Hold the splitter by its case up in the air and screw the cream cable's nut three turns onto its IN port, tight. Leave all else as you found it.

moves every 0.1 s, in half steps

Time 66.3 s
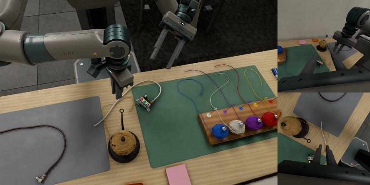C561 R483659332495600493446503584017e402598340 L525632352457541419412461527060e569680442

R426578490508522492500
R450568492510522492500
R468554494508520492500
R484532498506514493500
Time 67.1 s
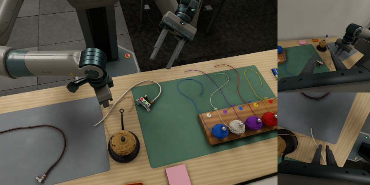C561 R473674331501600500460500592017e388610340 L525633352457541419412462527060e569680443

R499502504
R501506506
R502510507
R501512506
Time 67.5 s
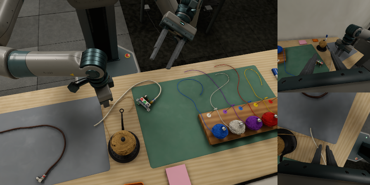C561 R473675331501600500460500592017e388610340 L525633352457541419412462527060e569680443

R499512504
R498512501
R498512501
R500512502
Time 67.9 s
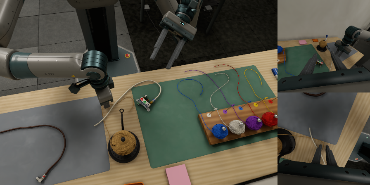C561 R473677332501600500460500592017e388612340 L525633352457541419412462527060e569680443

R500512502
R500510502
R498508501
R498506501
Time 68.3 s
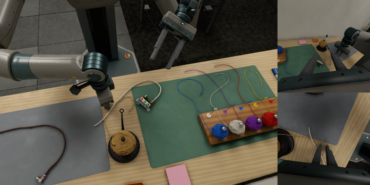C561 R473679332501600500460500592017e388613340 L525633352457541419412462527060e569680443

R498506501
hold
R500504500
R500506500
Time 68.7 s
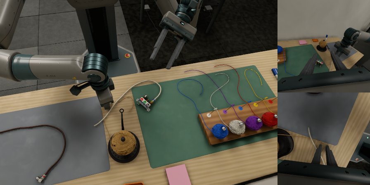C561 R473680332501600500460500592018e388613340 L525632352457541419412462527060e569680443

R498498501
hold
hold
hold
hold
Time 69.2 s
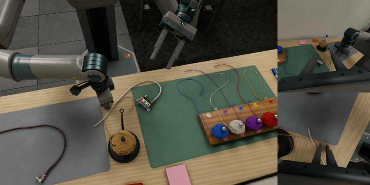C561 R473680332501600500460500592017e388614340 L525633352457541419412462527060e569680443

hold
R500498500
hold
R500498500500500500482
R500498502
hold
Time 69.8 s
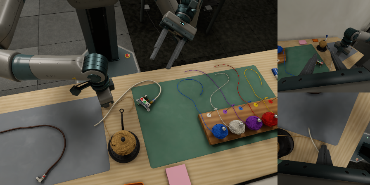C561 R473680331501600500460500592000e388614340 L525633352457541419412462527060e569680443

hold
hold
R497496503
R496492507
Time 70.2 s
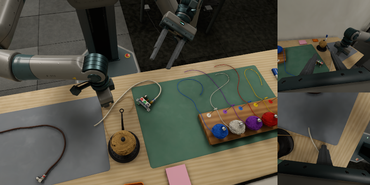C561 R473680332501600500460500592000e388613340 L525633352457541419412462527060e569680443

R494488515
R495488521
R496490517
hold
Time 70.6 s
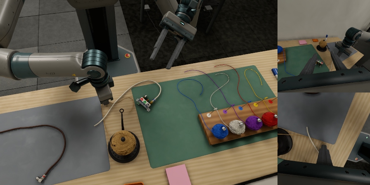C561 R472678334501600500460500592000e387613340 L525633352457541419412462527060e569680443

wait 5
R500500502
hold
hold
R500498502
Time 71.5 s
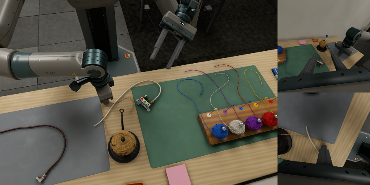C561 R473678335501600500460500592000e387613340 L525633352457541419412462527060e569680443

hold
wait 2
R497498514500508500500
R493498529500518500500
R488500549500524500500
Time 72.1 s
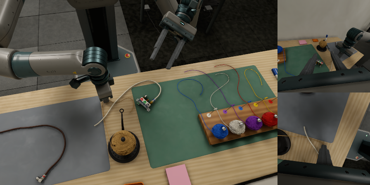C561 R472678337500600500465500594000e387613340 L525633352457541419412462527060e569680443

R487500563500526500500
R486502567502526500500
R487502563502526500500
R488502551501528502500
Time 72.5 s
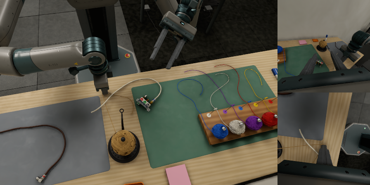C561 R470679347500600500480500598000e385615341 L525633352457541419412462527060e569680443

R491500539501526502500
R494500525502518500500
hold
hold
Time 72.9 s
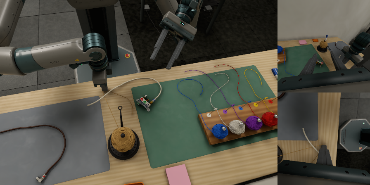C561 R470679351500600500490500600000e385616341 L525633352457541419412461527060e569680443

R496500507
hold
hold
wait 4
R498498501500500500500
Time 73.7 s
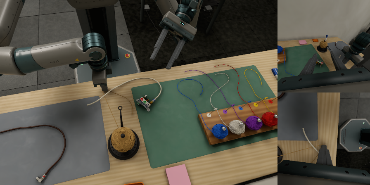C561 R470679351500600500490500600000e385616341 L525633352457541419412462527060e569680443

hold
hold
hold
R497500503502500500512
hold
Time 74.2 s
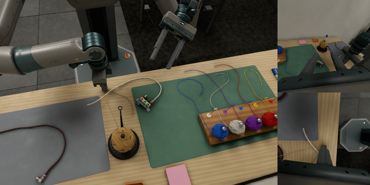C561 R470678350501600499490501600002e385616341 L525633352457541419412462527060e569680443

hold
hold
R500498502
hold
R500496502
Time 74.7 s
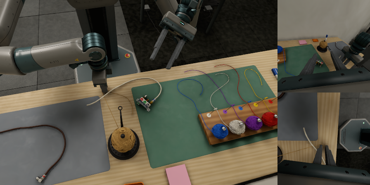C561 R470679351500600500490500600012e385616341 L525633352457541419412462527060e569680443

R497482503500500500503
R494462507502500500508
R487434509
R479410511500500500520
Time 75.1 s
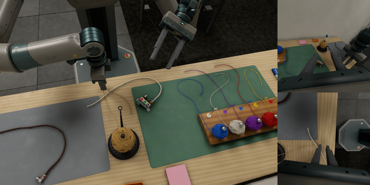C561 R469672352500600500490500600035e385613340 L525633352457541419412462527060e569680443

R468396513
R457394516500500502520
R450406519e465434500
R450420521e456420504
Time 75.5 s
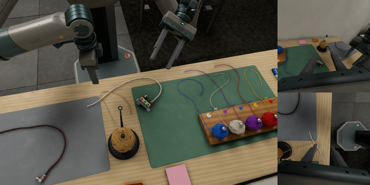C561 R462655354500600500490500600060e381603340 L525633352457541419412462527060e569680443

R456440518e462432505
R465454516e466450506
R477472511e481478504 Le498500500
hold
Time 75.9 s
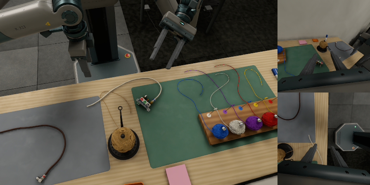C561 R457648356500600500490500600060e375593341 L525633352457541419412462527060e569680442

R495494503
hold
hold
hold
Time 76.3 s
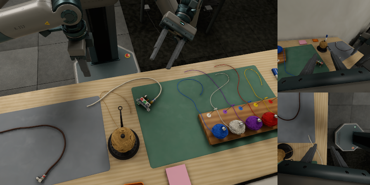C561 R456648357499600500490500600060e374593341 L525633352457541419412462527060e569680443

hold
hold
hold
hold
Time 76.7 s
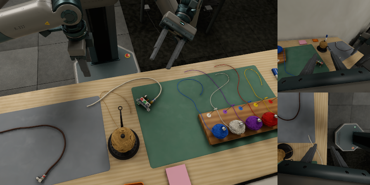C561 R456648357499600500490500600060e374593341 L525633352457541419412462527060e569680443

done
